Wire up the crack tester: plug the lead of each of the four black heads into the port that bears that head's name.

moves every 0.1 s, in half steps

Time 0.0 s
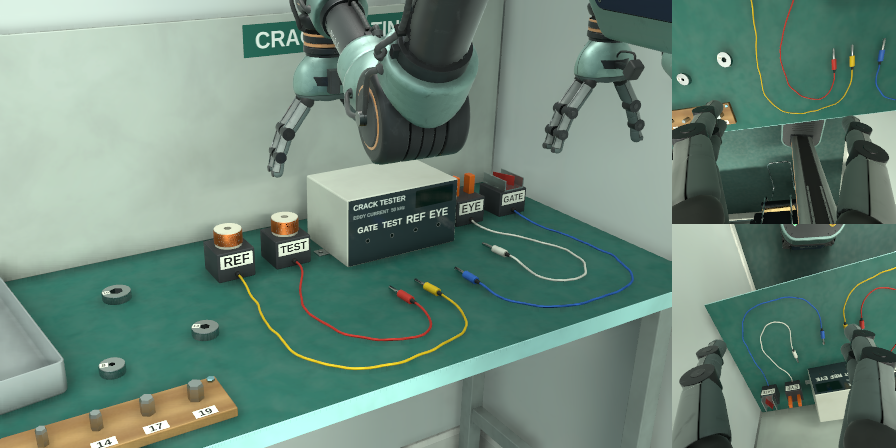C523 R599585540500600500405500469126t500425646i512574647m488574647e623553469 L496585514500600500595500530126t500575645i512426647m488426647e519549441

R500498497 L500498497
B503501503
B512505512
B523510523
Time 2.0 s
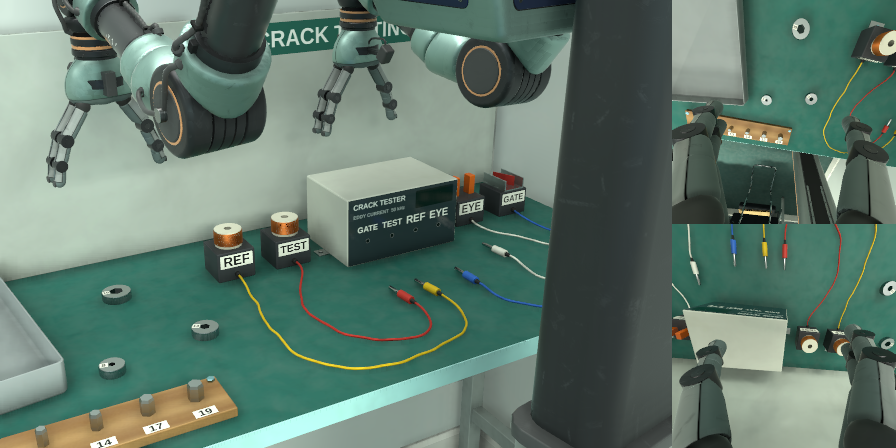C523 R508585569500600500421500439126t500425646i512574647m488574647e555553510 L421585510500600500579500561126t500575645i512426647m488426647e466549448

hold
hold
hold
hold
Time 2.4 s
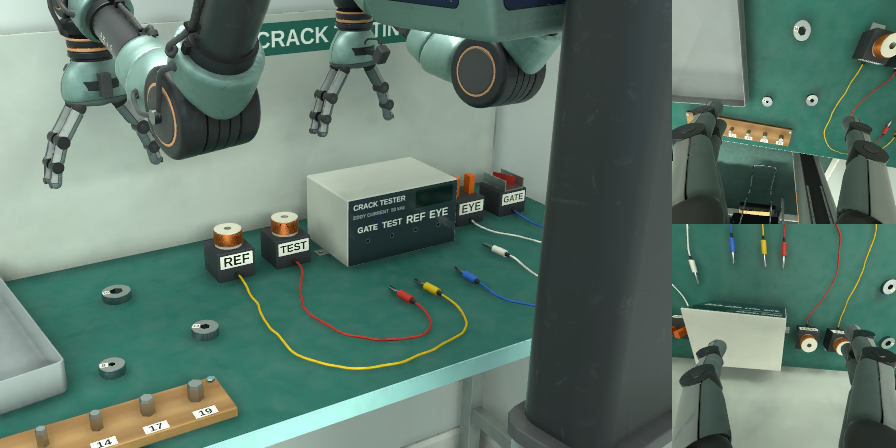C523 R508585569500600500421500439126t500425646i512574647m488574647e554553510 L420585510500600500579500561126t500575645i512426647m488426647e466549448

R510508493t500505500i500495500m500495500
R513520491t500512500i500488500m500488500
R525534483500502500500t500511500i500489500m500489500
R536546475t500510499i500490499m500490499
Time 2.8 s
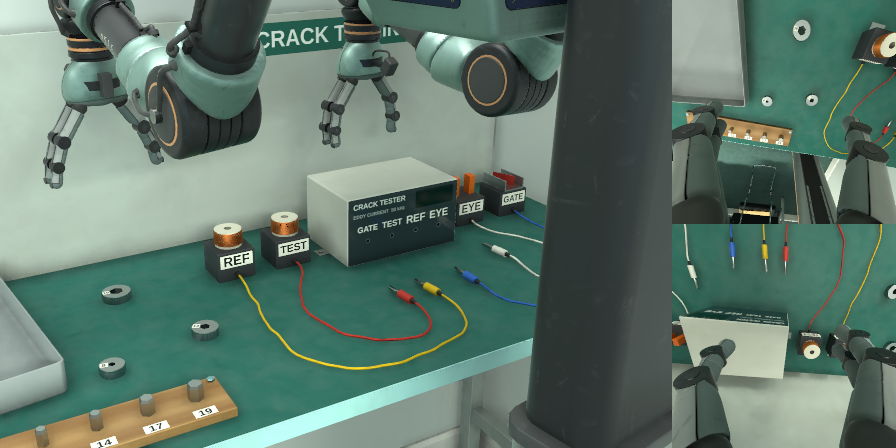C523 R512591567500600500420500439108t500437646i512562647m488562647e558555507 L420585510500600500579500561126t500575645i512426647m488426647e466549449

R550556465t500507500i500489500m500489500
R560562458500502500500t500506500i500489500m500489500
R563564456t500505500i500488500m500488500
R560566456500502500500t500506500i500489500m500489500
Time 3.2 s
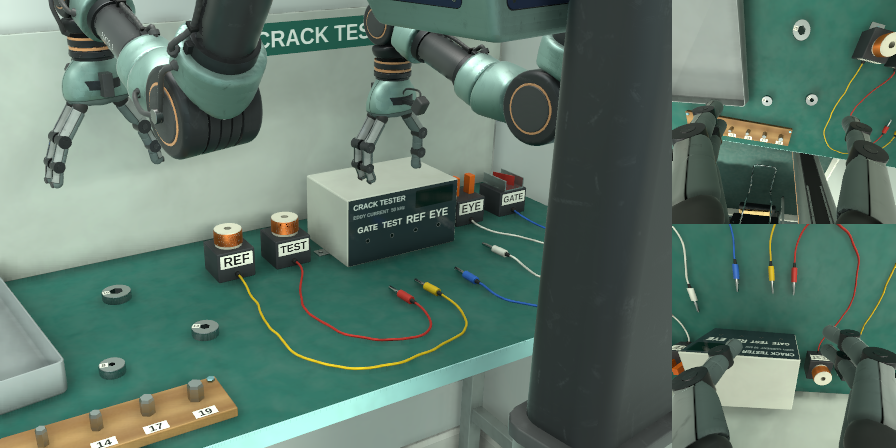C523 R522603559500600500420500440089t500444646i512550647m488550647e570562498 L420585510500600500579500561126t500575645i512426647m488426647e466549448

R558568454t500507500i500489500m500489500
R555568457500502500500t500508500i500488500m500488500
R551572458t500509500i500488500m500488500
R550576462500502500500t500509500i500488500m500488500
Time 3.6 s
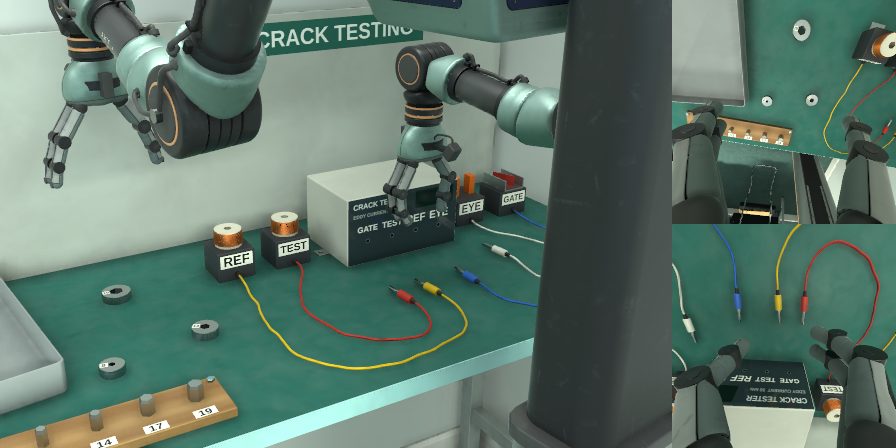C523 R534618550500600500419500441067t500452646i512536647m488536647e583565487 L420585510500600500579500561126t500575645i512426647m488426647e466549449

R544578468t500509500i500488500m500488500
R534578472500502500500t500509500i500488500m500488500
R523568481t500512500i500493500m500493500
R512552489501502501500t500512500i500494500m500494500
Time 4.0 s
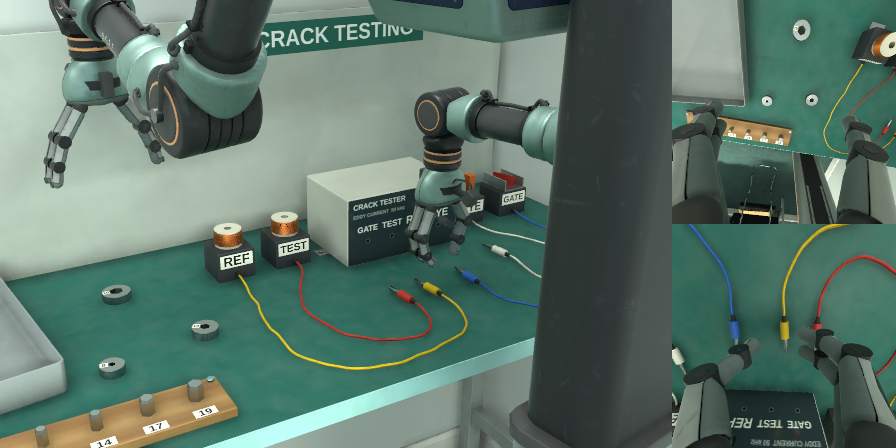C523 R542636544500600500418500442039t500466646i512523647m488523647e590565482 L420585510500600500579500561126t500575645i512426647m488426647e466549449

R504534496t500512500i500496500m500496500
R503518497t500504499i500498499m500498499
R501506499t500510497i500491497m500491497
Rt500504500i500499500m500499500
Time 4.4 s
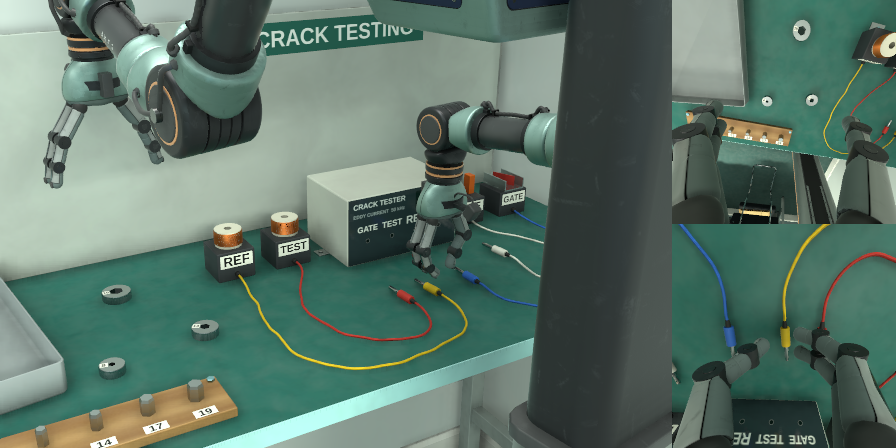C523 R542640544500600500418500443026t500475645i512518646m488518646e590565482 L420585510500600500579500561126t500575645i512426647m488426647e466549449

Rt500504501
Rt500502500i500500501m500500501
Rt500513495i500491497m500491497
Rt500501500i500501500m500501500
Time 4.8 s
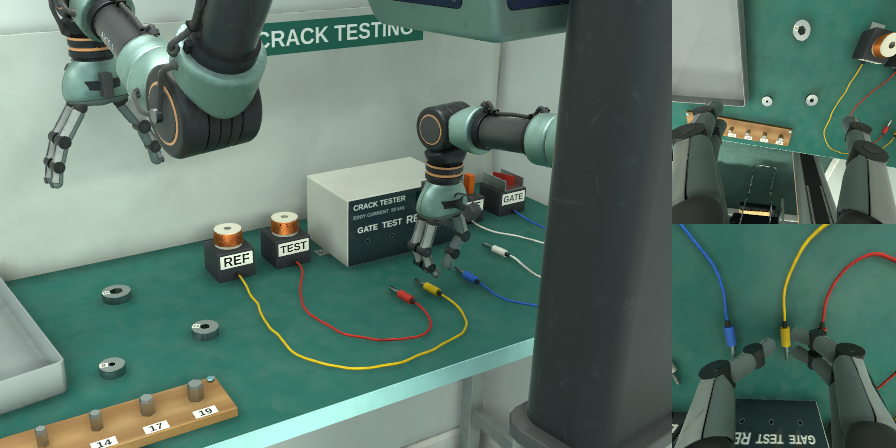C523 R542640544500600500418500443011t500485643i512513645m488513645e590565482 L420585510500600500579500561126t500575645i512426647m488426647e466549449

hold
hold
hold
hold
R502498496
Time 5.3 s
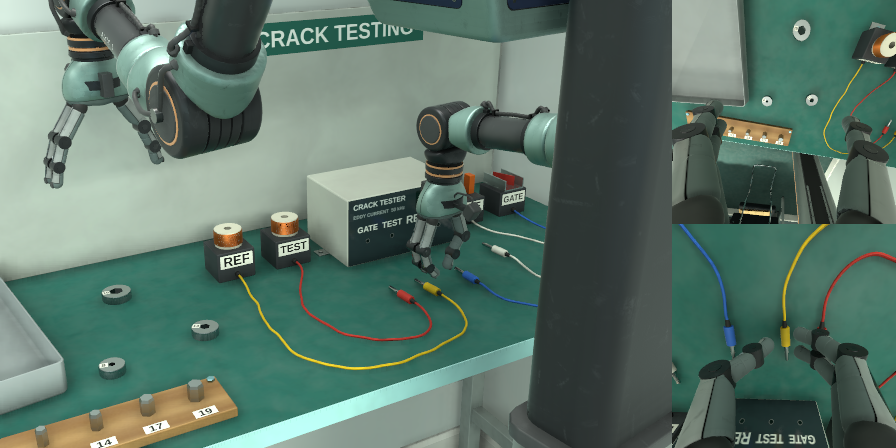C523 R542640544500600500418500443021t500480645i512519646m488519646e590565482 L420585510500600500579500561126t500575645i512426647m488426647e466549449

hold
hold
hold
R500508500
R500518500
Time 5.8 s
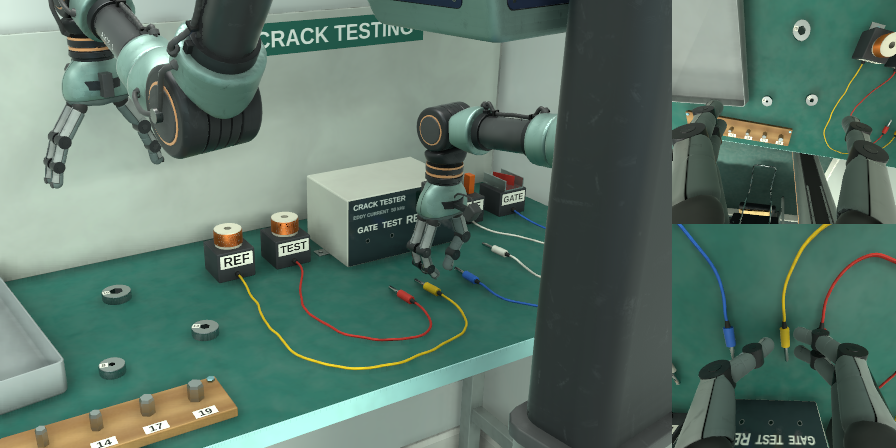C523 R542641544500600500418500443021t500480645i512519646m488519646e590565482 L420585510500600500579500561126t500575645i512426647m488426647e466549449

R500526500
R501530499
R501532499
R501528499
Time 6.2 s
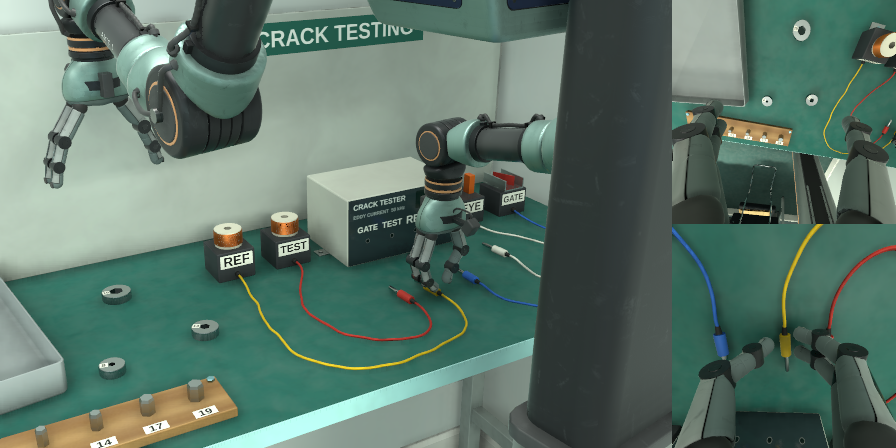C523 R542646544500600500418500443021t500480645i512519646m488519646e588565483 L420585510500600500579500561126t500575645i512426647m488426647e466549449

R501522499
R500516497
hold
R500504497500498500500
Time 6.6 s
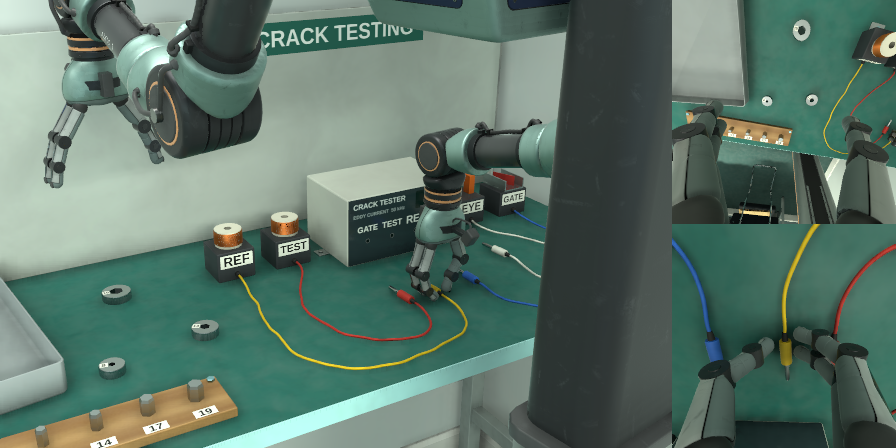C523 R542650544500600500418500443021t500480645i512518646m488519646e587565484 L420585510500600500579500561126t500575645i512426647m488426647e466549449

hold
hold
R501498499i500501501
R501494499m500501501
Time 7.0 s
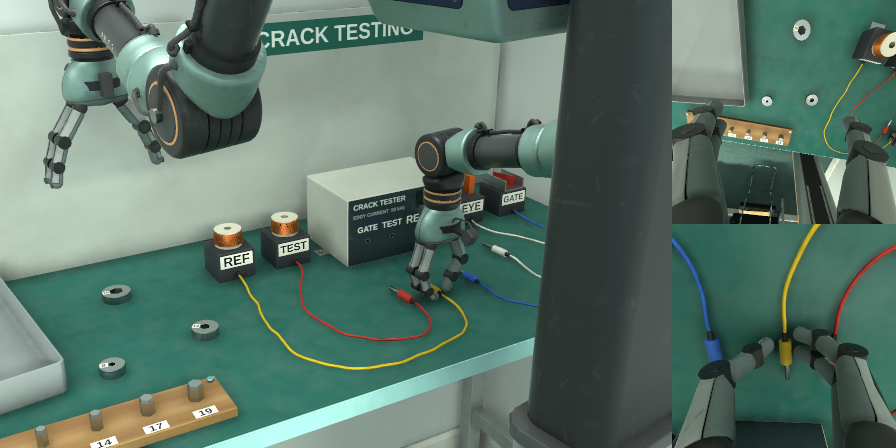C523 R542650544500600500419500442021t500480645i512519646m488519646e587565484 L420585510500600500579500561126t500575645i512426647m488426647e466549449

R500492500
R500496500
R500506500
R501514499
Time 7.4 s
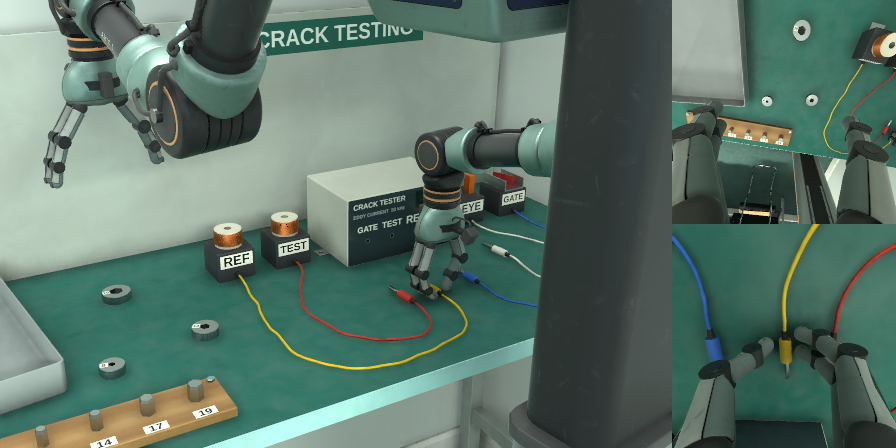C523 R542650544500600500419500442022t500480645i512520647m488520647e587565484 L420585510500600500579500561126t500575645i512426647m488426647e466549449

R501520499
R503526500
R503526500
hold
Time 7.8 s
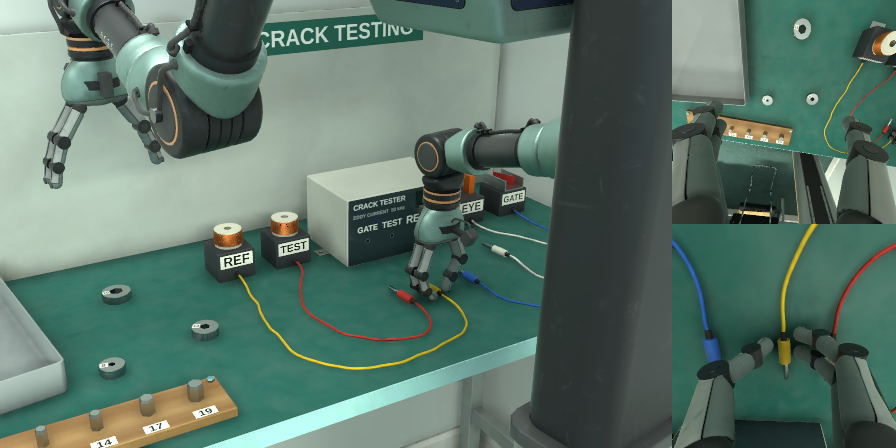C523 R542651544500600501419500442022t500479645i512519646m488519646e587565485 L420585509500600500579500561126t500575645i512426647m488426647e466549449

Rt500502500i500499500m500498500
Rt500506498i500495499m500495499
Rt500511496i500491497m500491497
Rt500518493i500486495m500486495
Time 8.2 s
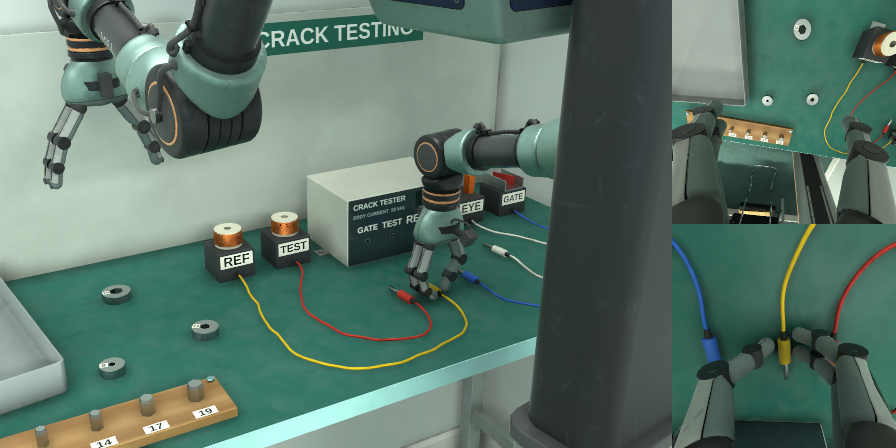C523 R542651544500600501419500442019t500481644i512517645m488517645e586565485 L420585509500600500579500561126t500575645i512426647m488426647e466549449

Rt500517493i500487496m500487496
Rt500513495m500489497
R507520496
hold
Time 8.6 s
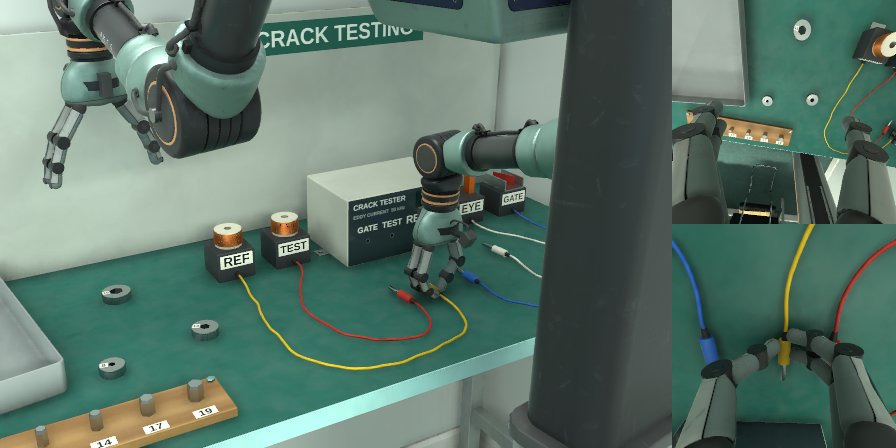C523 R541651545499600501419500442006t500488641i512511643m488512643e586565485 L420585509500600500579500561126t500575645i512426647m488426647e466549449

hold
R507508496
R507496496
R507480499t500513495i500490497m500489497
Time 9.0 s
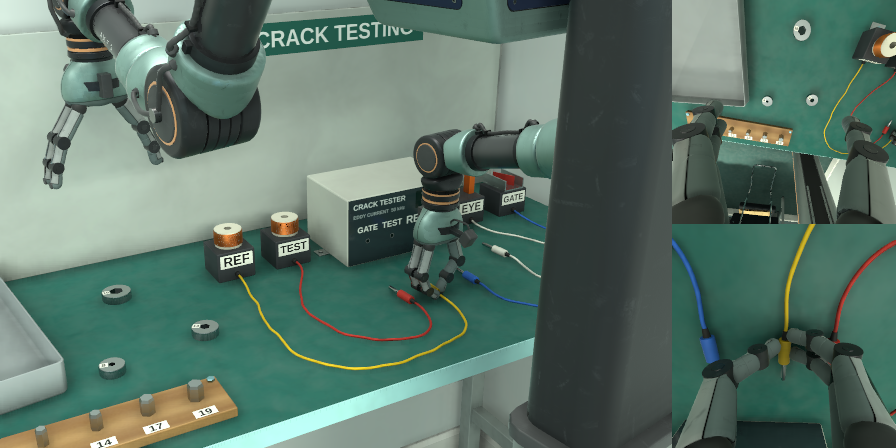C523 R541651545500600500419500442006t500488642i512511644m488512644e587565485 L420585510500600500579500561126t500575645i512426647m488426647e466549449

R508462503 L503496497
R511446515500498500500t500514494i500489496m500487495
R516438529
R519444553499500499500
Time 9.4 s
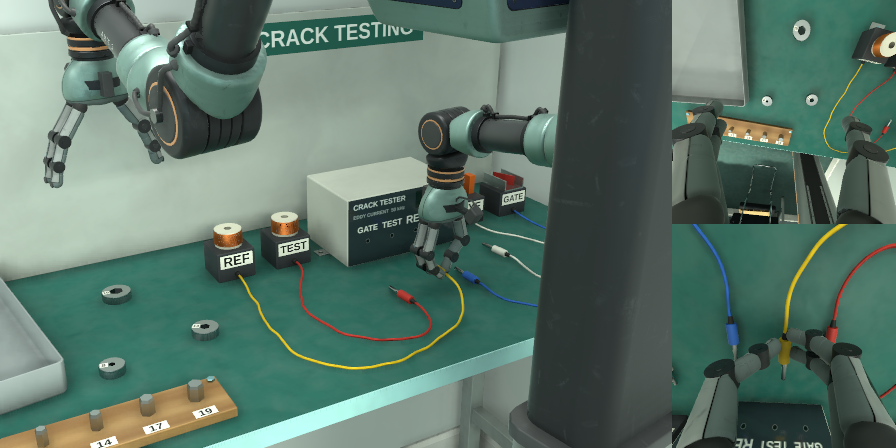C523 R543643547500600500419500441006t500489642i512511644m488513645e591565486 L420585510500600500579500561126t500575645i512426647m488426647e466549449

R521456576
R518480590499500499500
R512500587497500500500
R500514568
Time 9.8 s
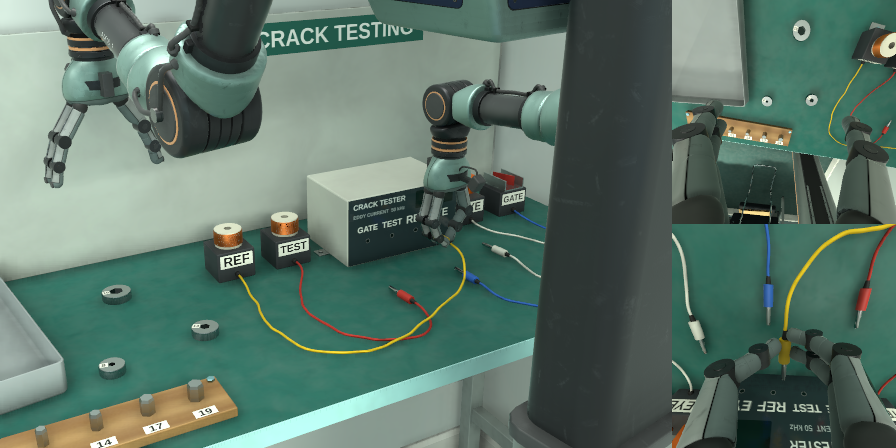C523 R547636566501600498419500441006t500489642i512511644m488513645e591562502 L420585510500600500579500561126t500575645i512426647m488426647e466549449

R491520544
R489518521501498499500
R493510510
R494504503500500500500
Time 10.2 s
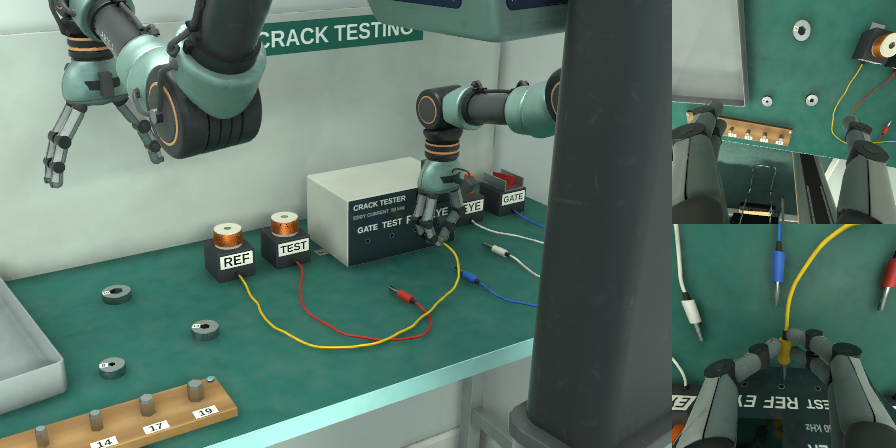C523 R546640573501600498419500441006t500489642i512511644m488513645e586560509 L420585510500600500579500561126t500575645i512426647m488426647e466549449

hold
hold
R501498499
hold
hold
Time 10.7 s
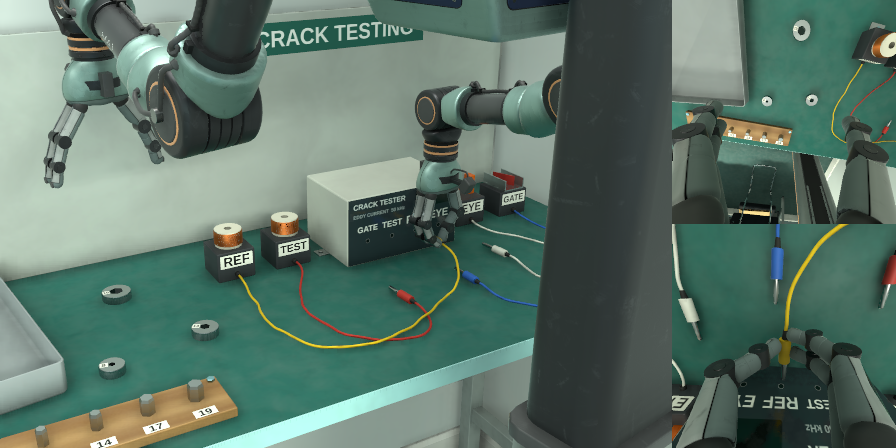C523 R545641573501600498419500441006t500489642i512511644m488513645e585560509 L420585510500600500579500561126t500575645i512426647m488426647e466549449

R498500504497504497500
R497500511496508496500
R494498514496506498500
R492498512497504500500
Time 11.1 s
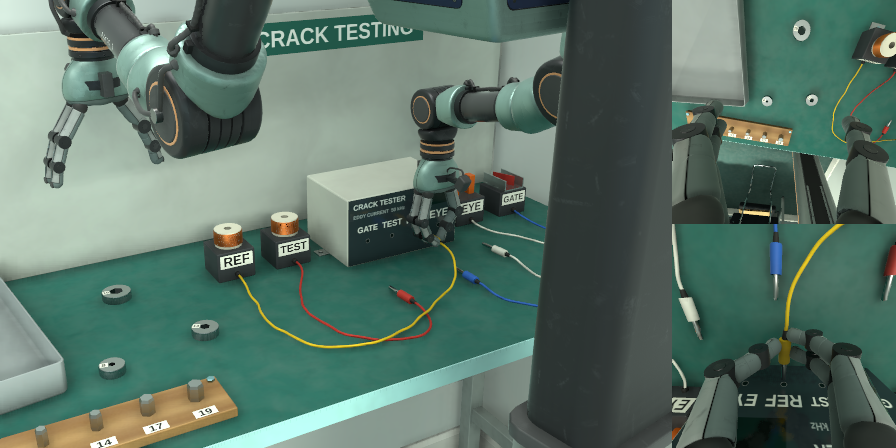C523 R545641575503600496417500444006t500489642i512511644m488513645e582558513 L420585510500600500579500561126t500575645i512426647m488426647e466549449

R492498515499502499500
R491496517
R489496518
R491498517t500515493i500488495m500486494
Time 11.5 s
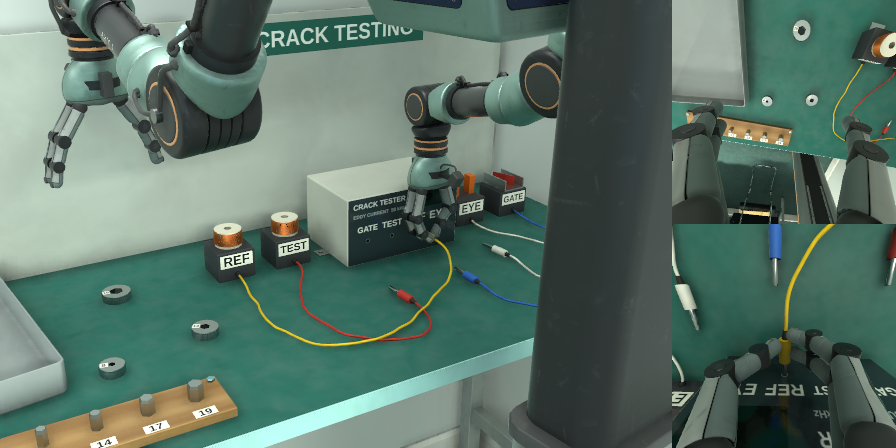C523 R542641579503600494417499445006t500489642i512511644m488513645e578556517 L420585510500600500579500561126t500575645i512426647m488426647e466549449

R494498511
R497496508
R498496504
hold
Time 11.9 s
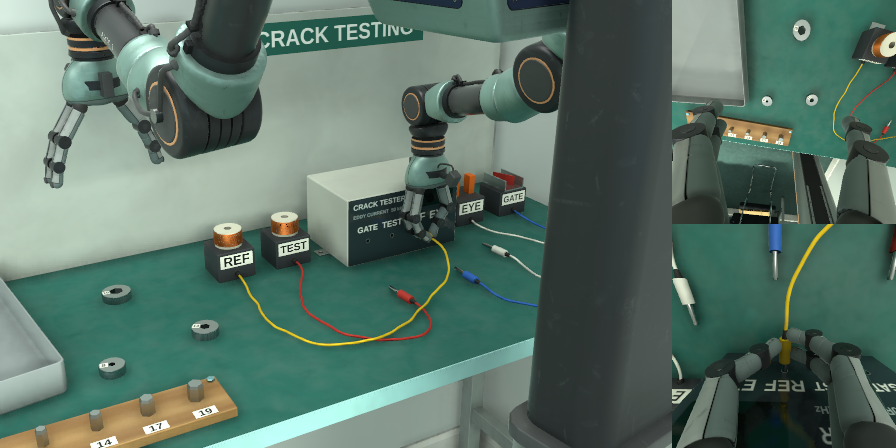C523 R542641580503600494417500445005t500489642i512511645m488513645e577555518 L420585510500600500579500561126t500575645i512426647m488426647e466549449

hold
R494496511
R491494519
R489494521
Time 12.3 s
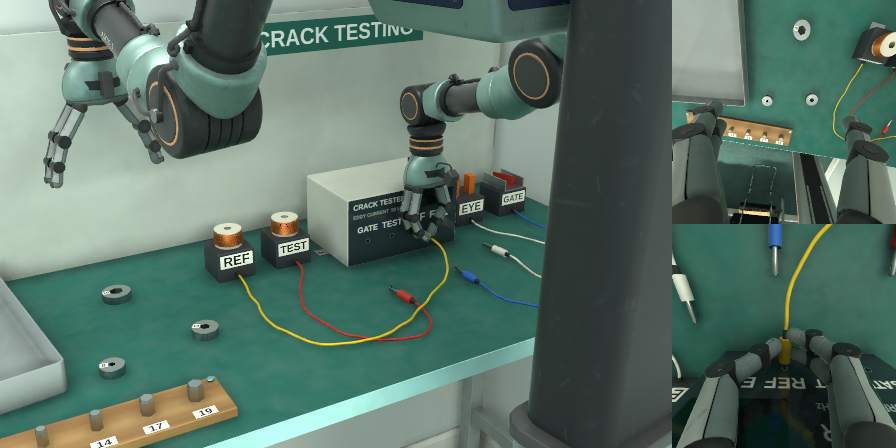C523 R541641581504600493417499445005t500489642i512511645m488513645e575554520 L420585509500600500579500561126t500575645i512426647m488426647e466549449

R486494524504500502500
R486494526
R488494522
hold
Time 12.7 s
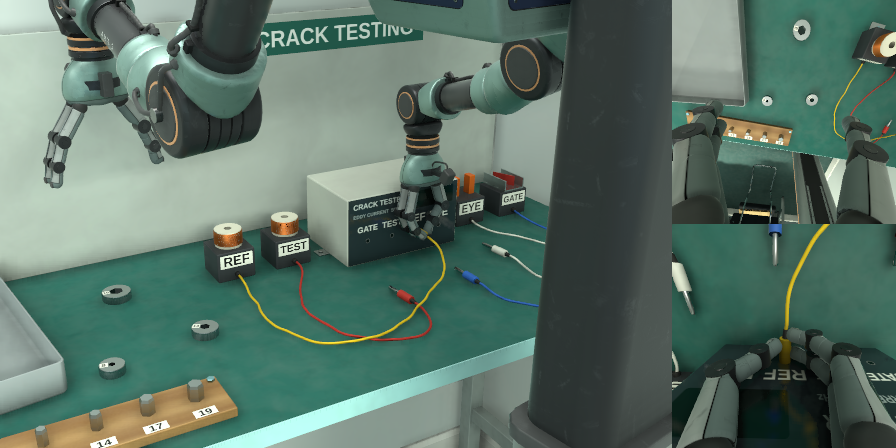C523 R540641584504600494417500445005t500489642i512511645m488513645e573552523 L420585510500600500579500561126t500575645i512426647m488426647e466549449

R492492515
hold
hold
R497494508
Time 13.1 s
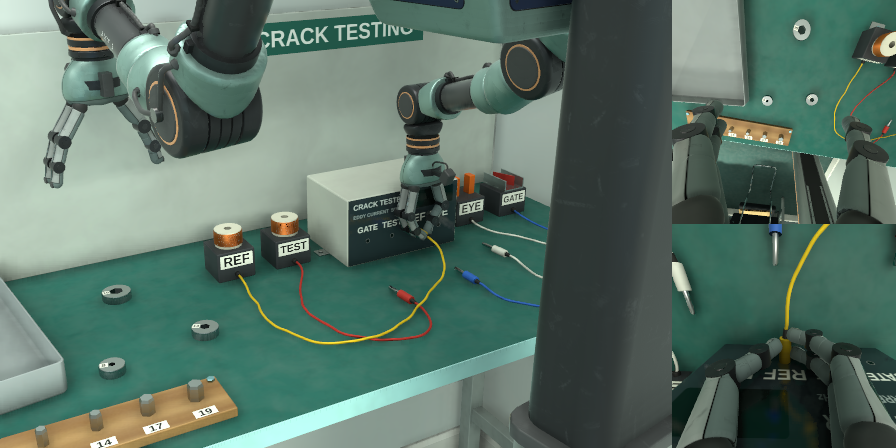C523 R540641584504600494417500444005t500489642i512511645m488513645e573552523 L420585509500600500579500561126t500575645i512426647m488426647e466549449

R500494503
R501494499
R503496494
hold
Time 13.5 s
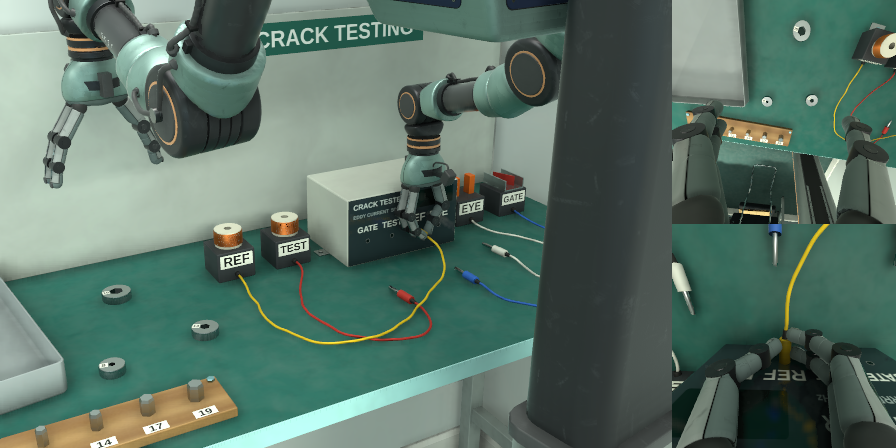C523 R540641583503600495417500445005t500489643i512511645m488513645e574553521 L420585510500600500579500561126t500575645i512426647m488426647e466549449

hold
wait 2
R503496497t500513494i500489496m500487495
R501494499t500504498i500497498m500494498
R503490497t500494502i500505501m500503501
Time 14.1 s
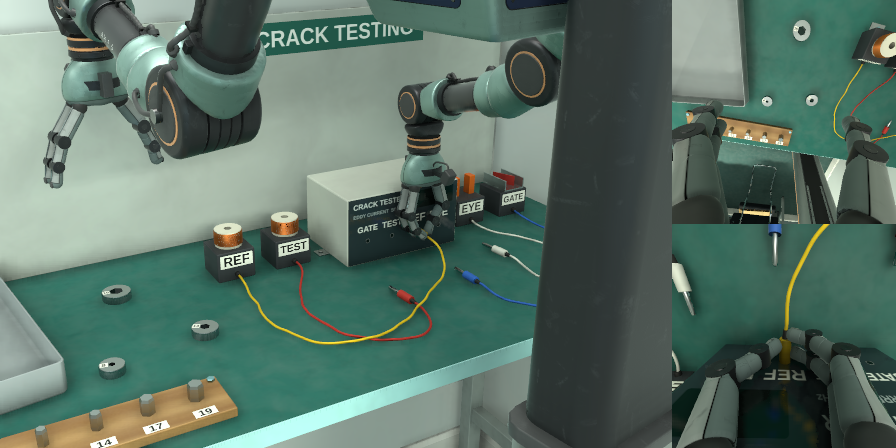C523 R540641583503600495417500445006t500489643i512511645m488513645e575553521 L420585510500600500579500561126t500575645i512426647m488426647e466549449

R503486492t500491503i500508502m500506502
R502478485t500490503i500509502m500506501
R498472472t500495501i500505501
R493470452501500501500m500502500
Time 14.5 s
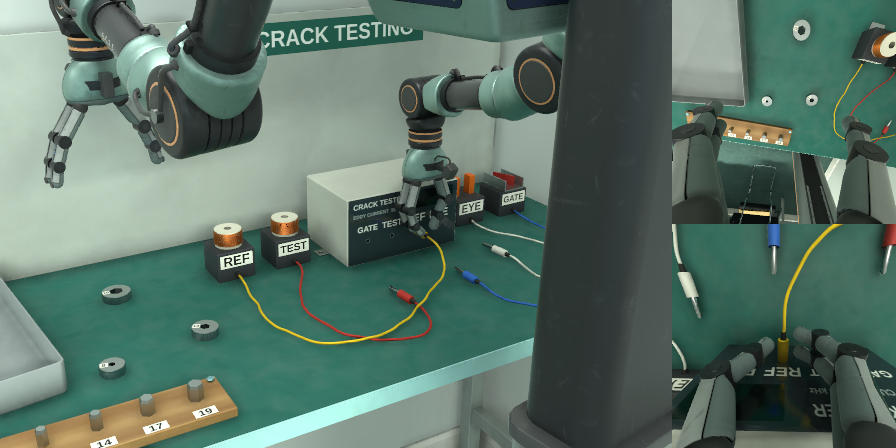C523 R540637580503600495417500445022t500480646i512519647m488519647e577556517 L420585510500600500579500561126t500575645i512426647m488426647e466549448

R490470430
R485478413501500501500
R481486400501500501500
R480496393501500501500
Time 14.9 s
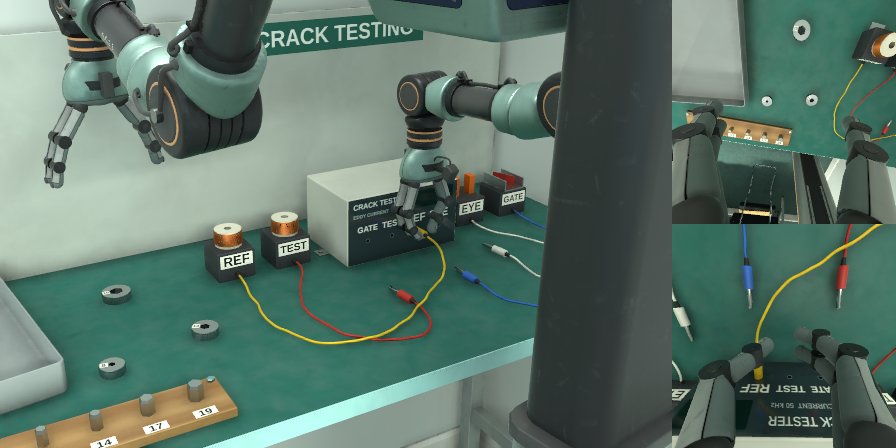C523 R538633566502600497417500445022t500480645i512519647m488519647e582562501 L420585510500600500579500561126t500575645i512426647m488426647e466549449

R480506396503502500500
R479518392503502500500
R478524400503500503500
R482534427
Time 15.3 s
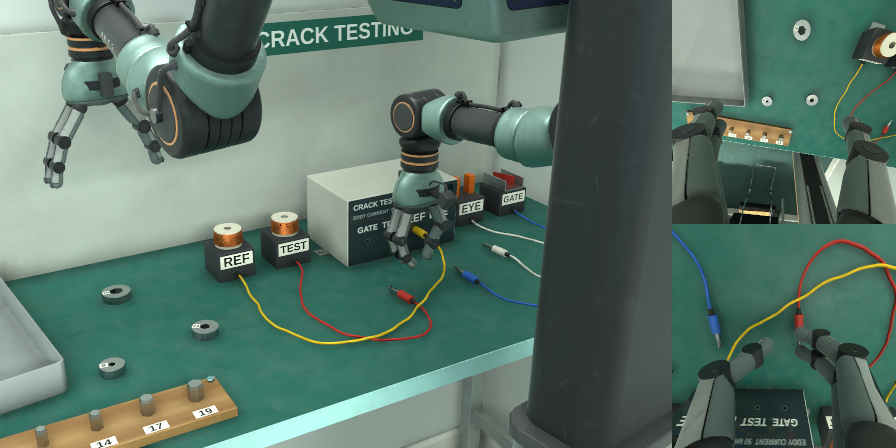C523 R532636541501600499416500445022t500480645i512519647m488520647e580565479 L420585510500600500579500561126t500575645i512426647m488426647e466549449

R489536467501500501500
R493530493
R497518503501500501500
R498508504
